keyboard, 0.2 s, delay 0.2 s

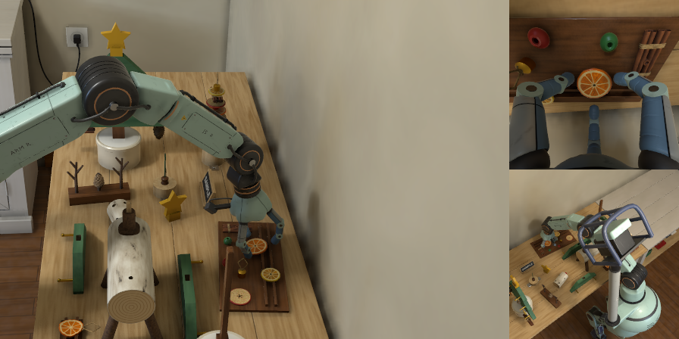R 96 1113 1321, 21 98 1, 45 -11 89, 67, tips 0 -42 147, 36 21 147, -36 21 147. Base. Camera 1147, 5 57 82, 100 -8 0

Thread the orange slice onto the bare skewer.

> f4
